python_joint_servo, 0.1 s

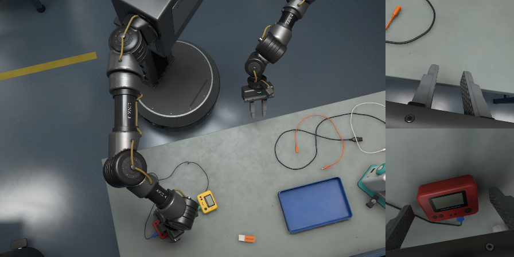R joints 99 62 -133 71 -69 -1 -143, 432 -689 27, -15 -31 -94, 89 -45 0, 104. L joints 77 3 -95 99 -46 -42 -63, 523 -142 86, 47 -53 -70, -75 -67 1, 32. Torso joints 734. Camera 495 -575 1436, -12 18 -98, 86 52 0
right.servo_j([1.727, 1.077, -2.325, 1.240, -1.213, -0.018, -2.492])
right.gripper.move(0.104)
left.servo_j([1.346, 0.057, -1.659, 1.724, -0.795, -0.736, -1.096])
left.gripper.move(0.032)
torso.move(0.734)

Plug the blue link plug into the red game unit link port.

right.servo_j([1.810, 1.101, -2.318, 1.286, -1.293, -0.032, -2.493])
left.servo_j([1.346, 0.057, -1.659, 1.725, -0.795, -0.737, -1.095])
